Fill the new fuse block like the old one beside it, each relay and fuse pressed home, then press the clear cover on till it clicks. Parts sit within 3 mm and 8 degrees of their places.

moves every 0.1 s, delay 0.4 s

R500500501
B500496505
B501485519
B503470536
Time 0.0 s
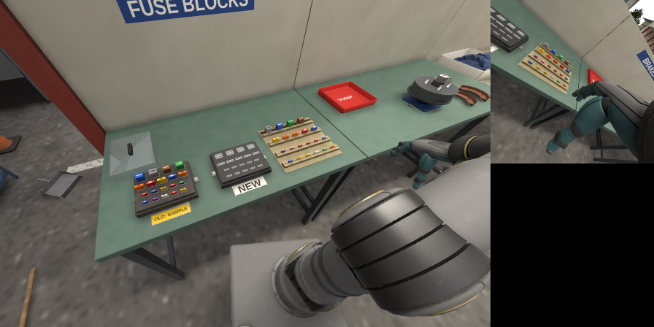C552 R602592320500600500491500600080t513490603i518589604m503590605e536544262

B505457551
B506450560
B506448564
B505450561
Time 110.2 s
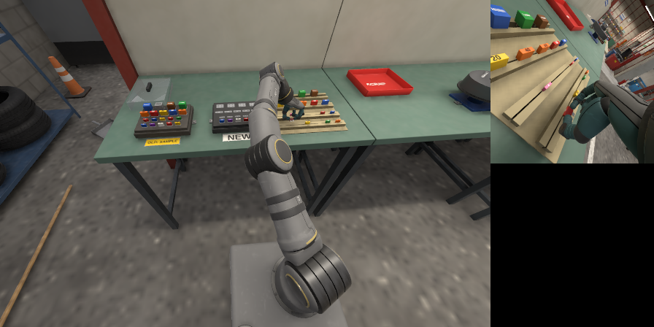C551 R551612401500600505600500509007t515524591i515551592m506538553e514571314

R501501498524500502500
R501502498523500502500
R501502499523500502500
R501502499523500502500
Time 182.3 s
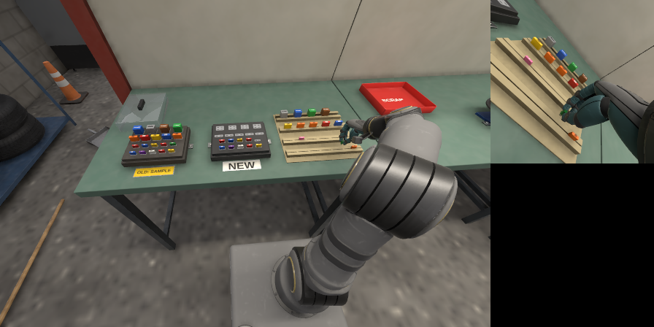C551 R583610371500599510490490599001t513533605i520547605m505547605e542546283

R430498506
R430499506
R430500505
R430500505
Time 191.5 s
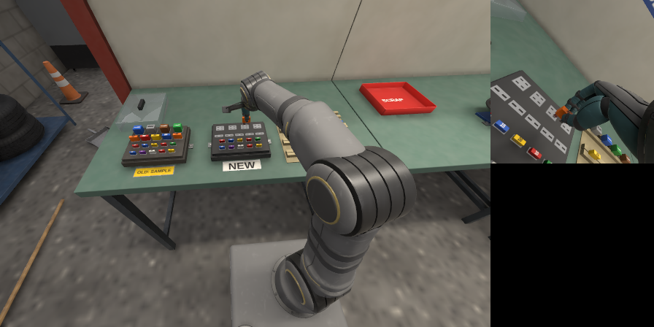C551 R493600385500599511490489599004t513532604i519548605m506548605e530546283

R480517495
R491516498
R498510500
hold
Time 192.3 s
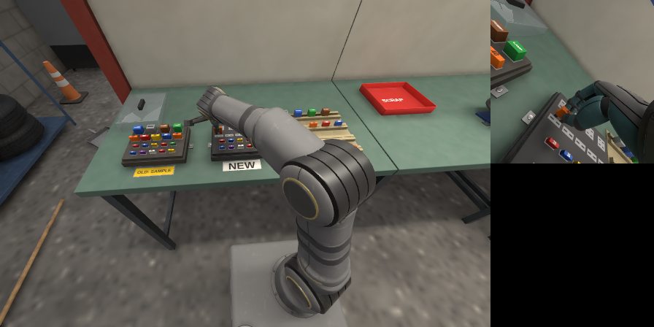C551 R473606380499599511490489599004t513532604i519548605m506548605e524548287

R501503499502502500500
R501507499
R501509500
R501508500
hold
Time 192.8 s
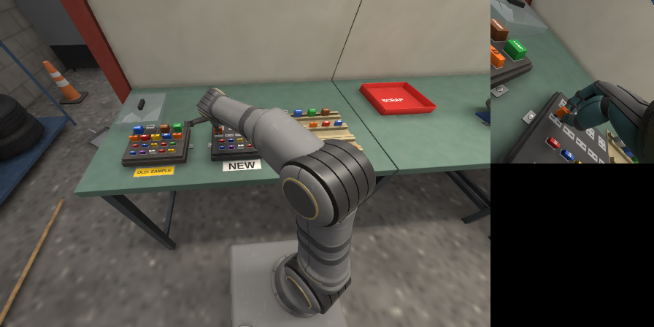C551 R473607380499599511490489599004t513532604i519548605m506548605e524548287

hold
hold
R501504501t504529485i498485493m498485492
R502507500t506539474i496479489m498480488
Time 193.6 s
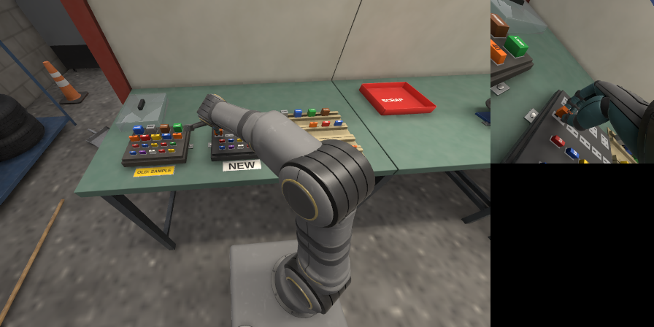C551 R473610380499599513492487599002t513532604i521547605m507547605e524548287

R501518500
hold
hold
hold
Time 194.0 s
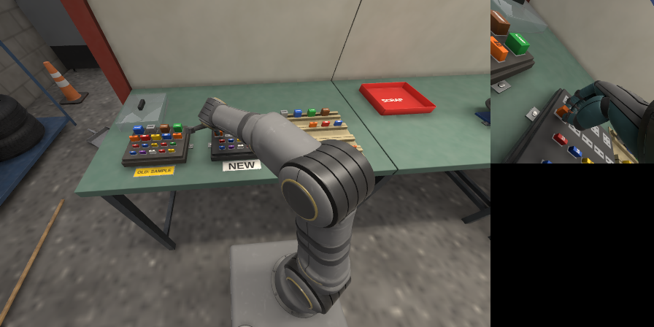C551 R473612380499599514492486599002t512533603i521547605m506548605e523548287

R501507500t503522489i497489495m499489494
R501501500t500499500i500499500m500499500
R501499500i500501500m500501500
R501498500t500498500i500501500
R501493500t500498500i500501500m499501500
R502487500t500498500i500502500m500502500
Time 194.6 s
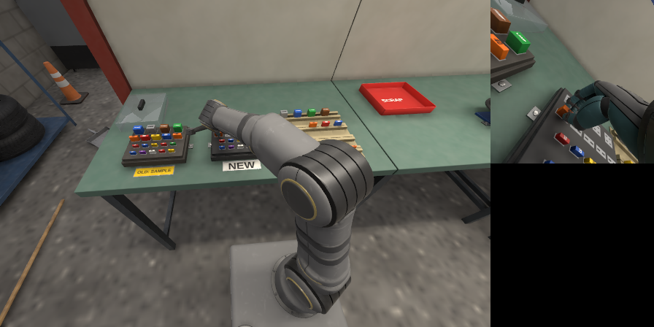C550 R473612380499599513492486599003t513533603i521548605m507549605e523548287

R509480502t500494500i499505499m499505499
R520476504t500494501m500505500
R537480508i499503500m500502500
R552487511
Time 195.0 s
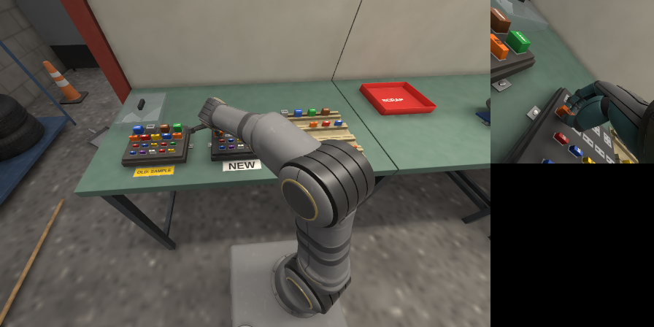C551 R474611380499599512491488599008t513530603i521551606m506551605e524548286

R562493513499500500500m500499500
R566497514i500499500
R567499514
R568500514
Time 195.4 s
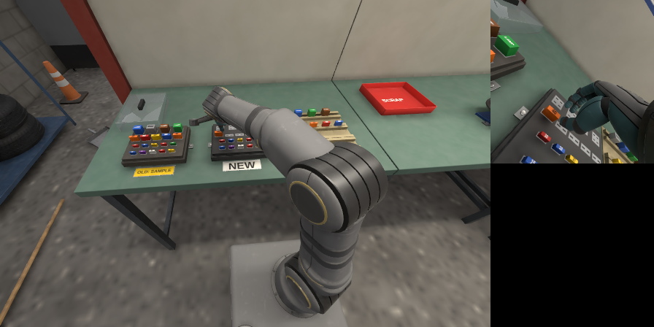C551 R479604381499599512491488599017t512525604i520555605m506555605e527547285

R568500514
R568500514
R568500514
R567500514500499500500
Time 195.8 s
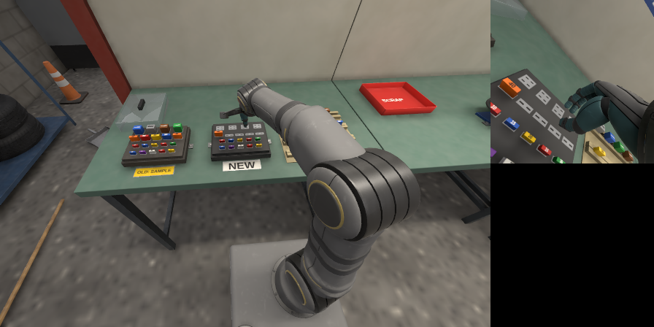C551 R503603386499599512491488599018t512524604i520555605m506554605e533546282

R567500514
R567500514
R567499514
R567500514
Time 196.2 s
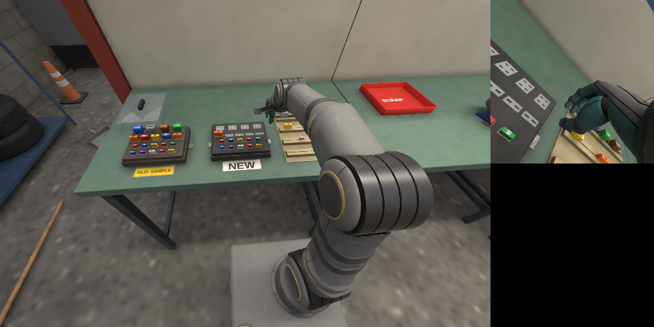C551 R525603391499599511492488599018t512524604i520554605m506554605e535546284

R567501514499500500500
R566503514
R563510513
R558519512500499499500
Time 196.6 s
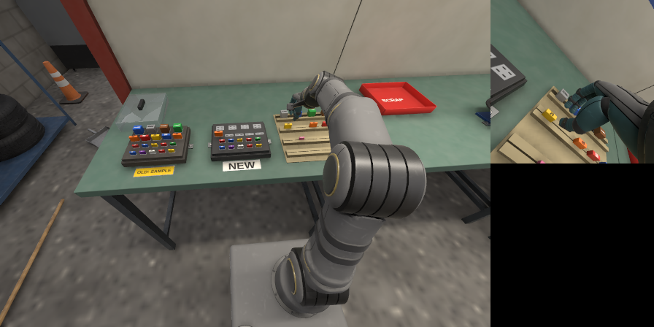C551 R545603396499599511491489599018t512524604i520554605m506554605e537547288

R543527509
R527531506
R513528503
R505522501
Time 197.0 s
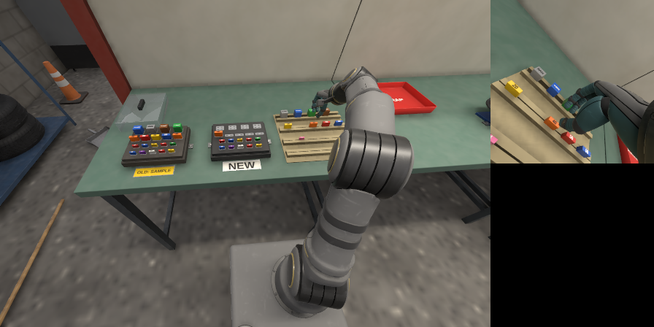C551 R567604400499599510491490599018t512524604i520554605m506554605e543551298

R501513500
R500506500
hold
hold
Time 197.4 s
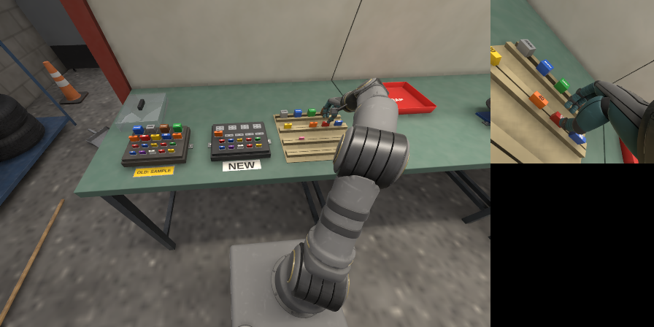C551 R578613403499599510490490599018t512524604i520554605m506554605e548556304

R500500500
hold
hold
hold
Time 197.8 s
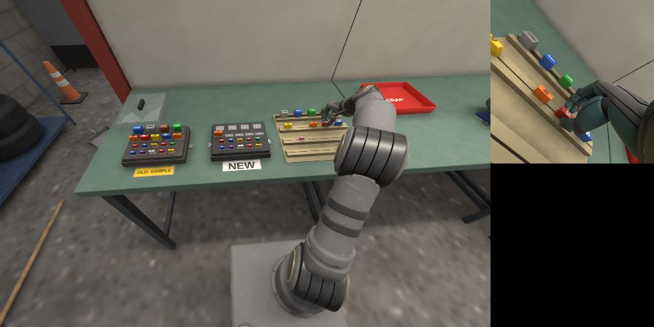C551 R579617403500599510490490599018t512524604i520554605m506554605e549556305

R499500500
hold
hold
R500499500
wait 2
Rt500505500i500495500m500495500
hold
R501500499t500505500i500495500m500495500
Rt500505500i500495500m500495500
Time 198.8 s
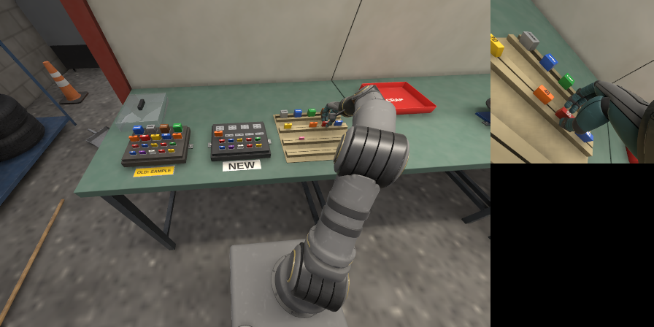C551 R579617403500599510490490599018t512524604i520554605m506554605e549556305

Rt500505500i500495500m500495500
Rt500500499i500495500m500497500
Rt501505498i499498499m499498499
R500499501t502514495i498495497m499495497
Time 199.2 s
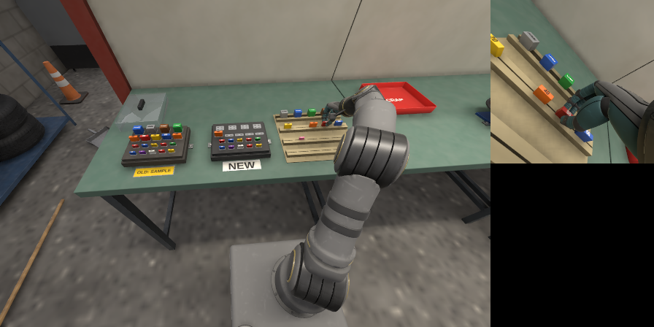C551 R579617403500599510490490599008t513529605i520549605m506549605e549556305

R500492500t502521492i498493496m499492495
R499483500t502521491i498491496
R495471499t502520492m499491496
R488464498t502519492
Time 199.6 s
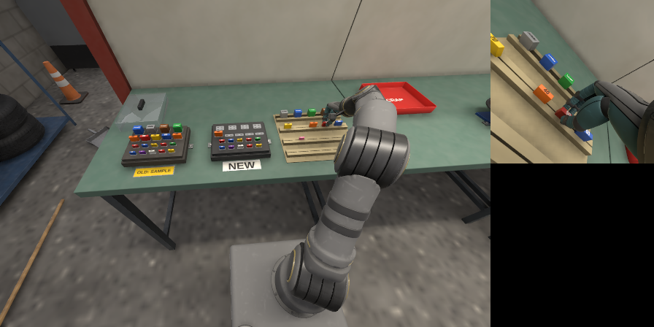C551 R579616403500599510490490599006t513529604i520547606m506547605e549556305

R473463495
R456468491
R443478488
R436488486
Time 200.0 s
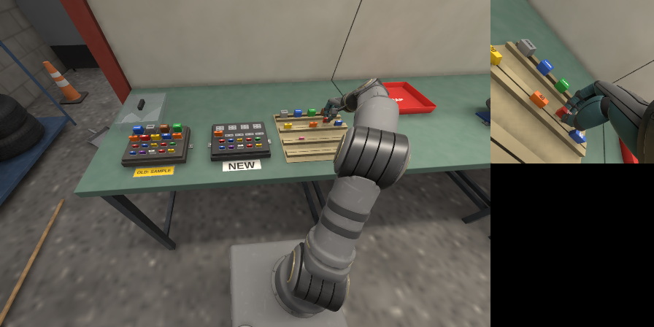C551 R578610403500599510490490599004t513531604i520547605m505547605e548555304

R434495486
R433498486
R433499486
R432500486
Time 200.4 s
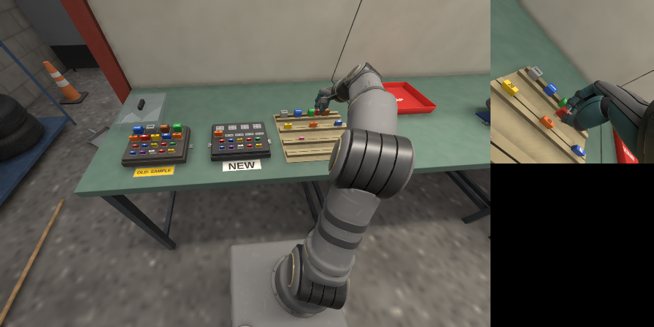C551 R563600399500599511490489599004t513531604i520547605m505547605e543551297

R432500486
R432500486
R433499486
R432500486
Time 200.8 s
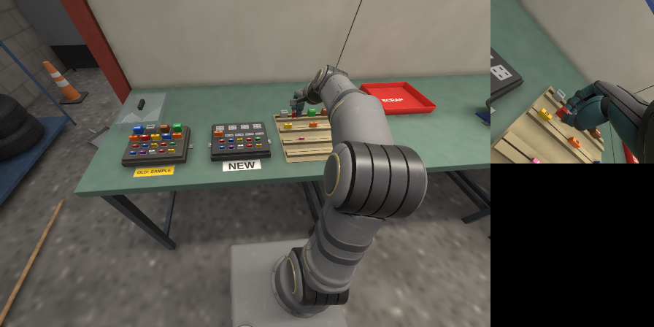C551 R538600394500599511490490599004t513531604i520547605m505547605e536546286

R433499487
R433500487
R434501487
R437503487500500501500
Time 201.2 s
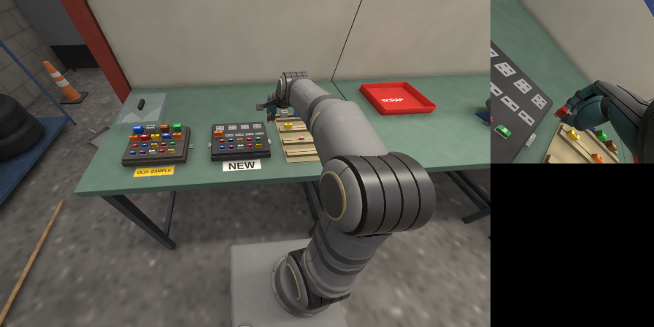C551 R518600389500599511490490599004t513531604i520547605m505547605e535546282

R449509489
R462515492
R478517496t501518493m500491495
R490516498
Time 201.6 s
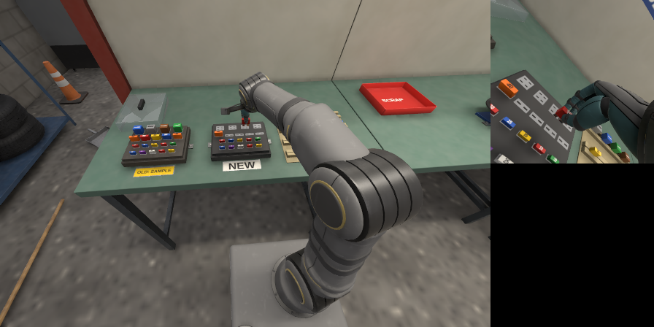C551 R493600384500599510490490599004t513531604i520547605m505547605e531546282

R498511500
hold
hold
hold
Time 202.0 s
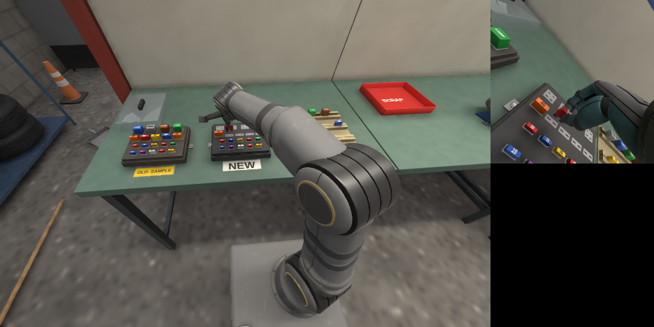C551 R483605381499599510490490599004t512531604i520547605m505547605e528546284

hold
hold
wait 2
R502499501
hold
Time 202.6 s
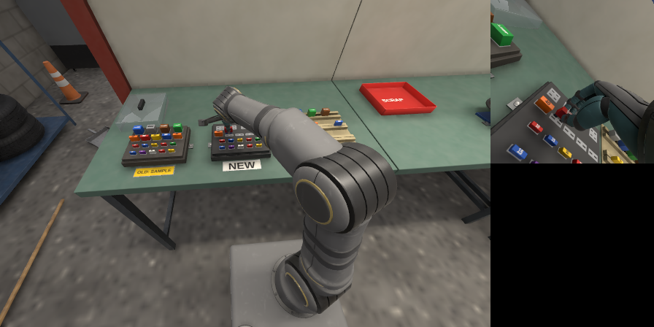C551 R482607381499599510490490599004t512531604i520547605m506547605e528547285

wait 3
R500502500499502499500
R500504500
R500508500499502499500
R500510500
R500508500
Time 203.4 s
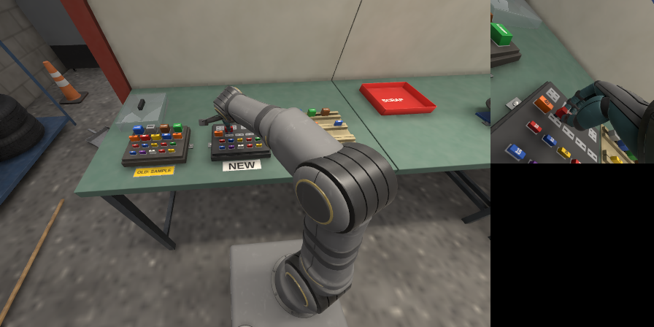C551 R483606381499599510490490599004t512531604i520547605m506547605e528547285

hold
R501503501
hold
hold
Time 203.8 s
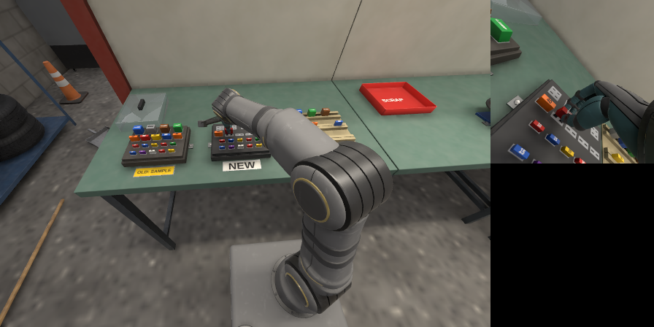C551 R483609381500600510492491599004t512531604i520547605m506547605e527547286

hold
R502504500t504529485i497486494m498485492
R502507500t507539474i496480490m498480487
R502510499t507540473i496479489m497479486
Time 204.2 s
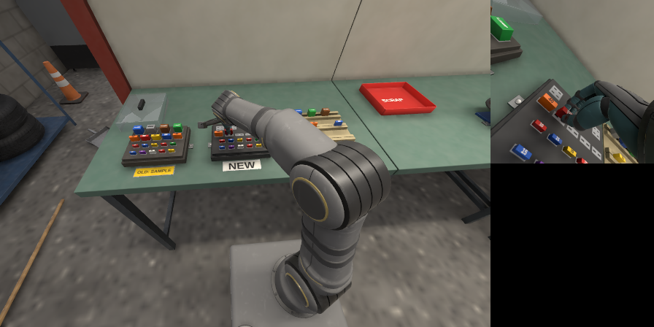C551 R482609381500600510492490599003t512531604i520547605m506547605e527547286

R502513499
R502516499
R502518499
R501515499
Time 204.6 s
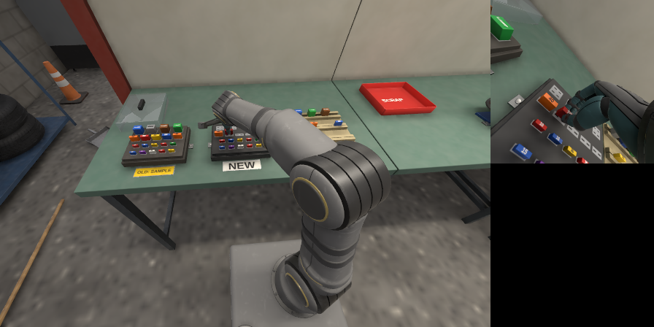C551 R483610381500600510492490599003t512532604i519547605m506547605e527547286

Rt507539472m498479487
hold
hold
R502507500t503522489i498488495m499488494
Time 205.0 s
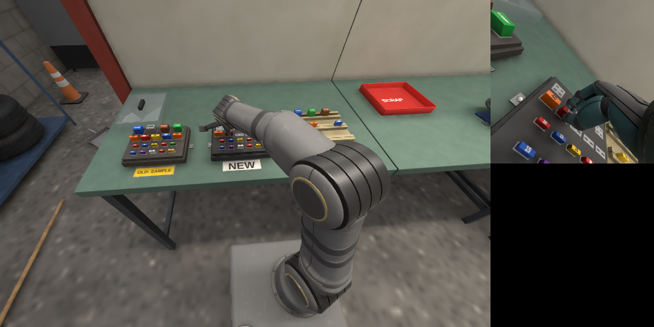C551 R483612381500599511492489599002t512533603i520547605m506547605e527547286

R502500500t500499500i500499500m501499500
R502499500i500501500m501500500
R501498500t500498500i499501500m501501500
R501493500t500499500i499501500m500501500
R502487500t500498500i500502500m500502500
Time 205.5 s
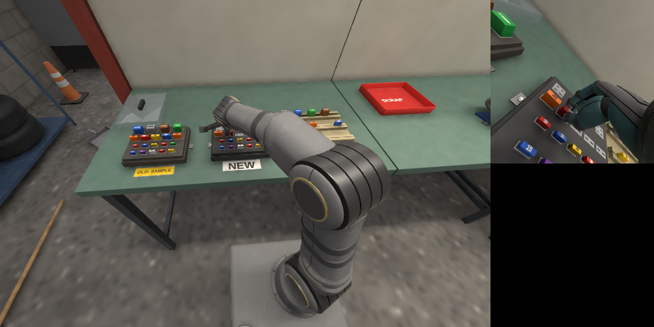C550 R482612381500599511492489599002t512533603i520548605m505548605e527547286

R509480503t500494500i500505499m500505499
R519477505t500494500
R535481511t501495501i500503500m500502500
R549486515
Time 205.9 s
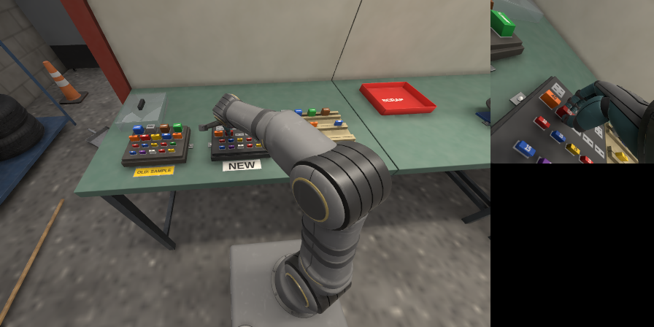C551 R483611381501600509492491599008t512530603i520551606m506551606e527547285

R559493518
R563497519501499501500
R564499520
R564500520
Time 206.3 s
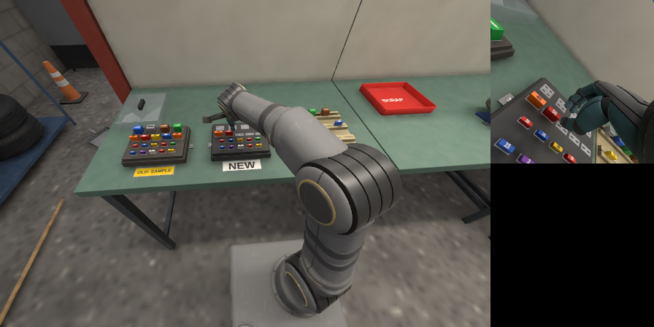C551 R490604383500600509492491599018t512525604i520555605m506555605e530546284

R564501520
R563502519500499500500
R561510518
R555519517
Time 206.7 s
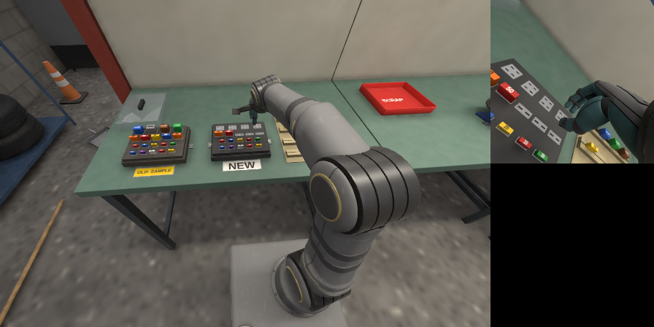C551 R510603390499600510491490599018t513524604i520555605m506554605e533546284

R541528513
R526531508
R512528504
R505522501
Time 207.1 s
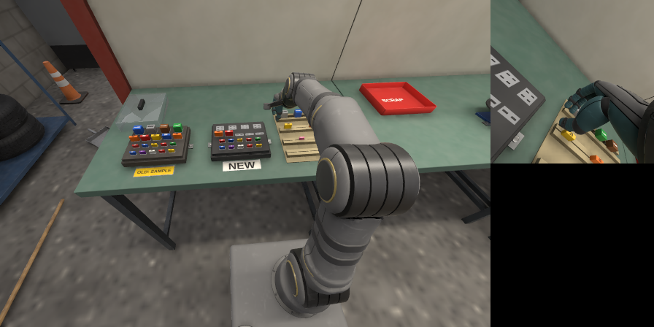C551 R529604396499600510491490599018t513524604i520555605m506554605e535547288

hold
R500506500
hold
hold
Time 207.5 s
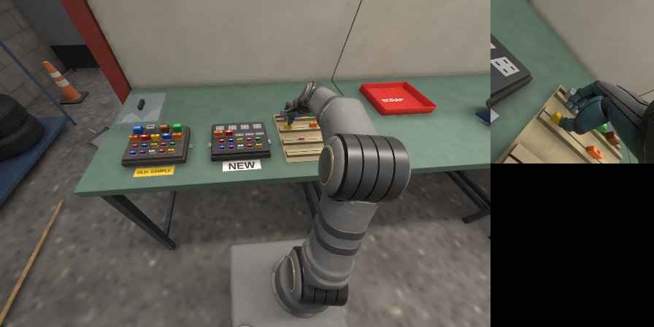C551 R540614399499600510490490599018t513524604i520555605m506554605e538549294

hold
hold
hold
hold
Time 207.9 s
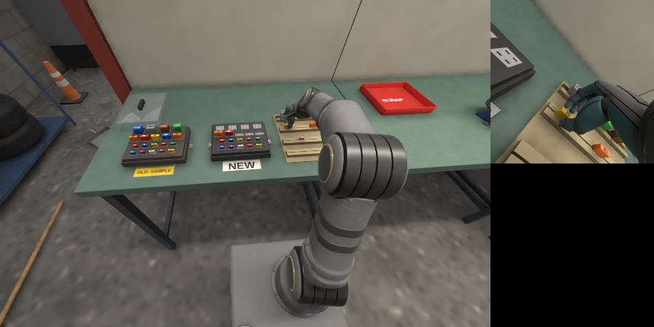C551 R540616399499599510490490599018t513524604i520555605m506554605e538549294

R500500500
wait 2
Rt500505500i500495500m500495500
hold
R501500500t500505500i500494500m500495500
Rt500504500i500494500m500495500
Rt500504500i500494500m500495500
Rt500499500i500494500m500494500
R500500500t500505499i499497499m499498499
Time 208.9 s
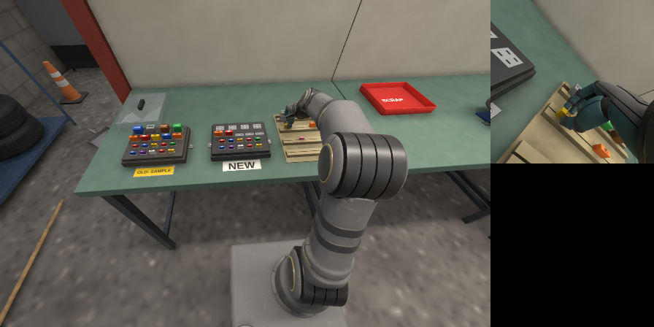C551 R540617399499599510490490599009t513528604i520550606m506550605e538549294

R500499500t501513495i498495497m499496497
R500493500t502522491i498493496m499493495
R500484500t502522491i498491496
R496472499i498490496m499491495
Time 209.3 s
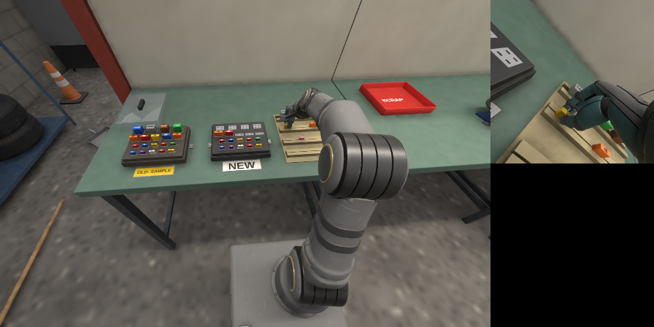C551 R540616399499599510490490599006t513527605i521546606m506546606e538549294

R489464496t502519492
R475463491
R459467486
R446477482
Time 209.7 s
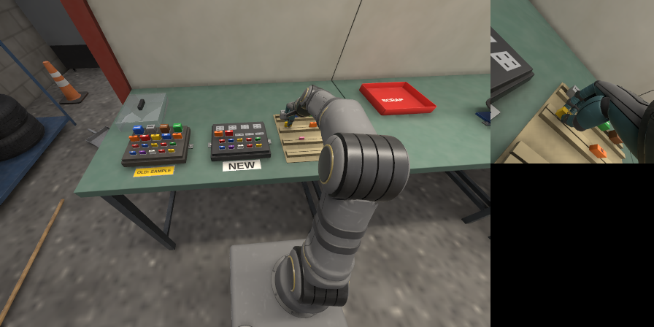C551 R540613399499599510490490599004t513531604i520547605m506547605e538549294

R440487480
R437494480
R437499479
R437501480
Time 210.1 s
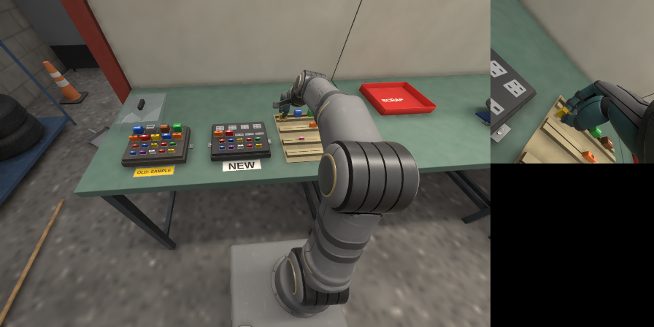C551 R528601395499599510490490599003t513531604i520547605m504547605e535547287

R440504480
R451509484
R464514488
R479517493
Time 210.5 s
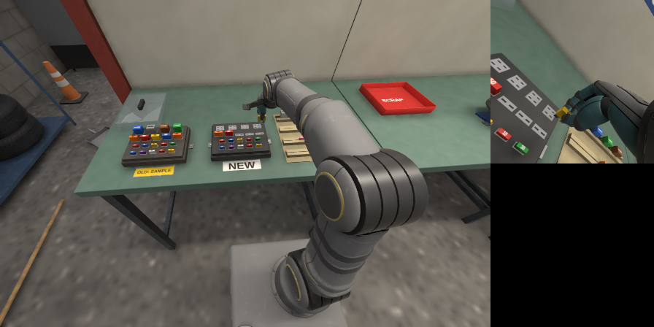C551 R507600387500599510490490599003t513531604i520547605m504547605e533546282

R490516497
R498511499
hold
hold
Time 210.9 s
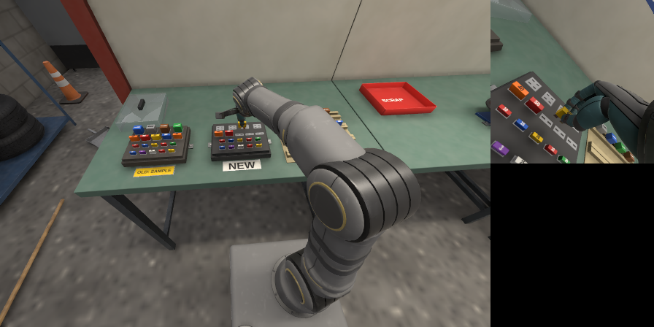C551 R493604382500599510490490599003t513531604i520547605m504547605e531546282

R501500501
hold
hold
hold
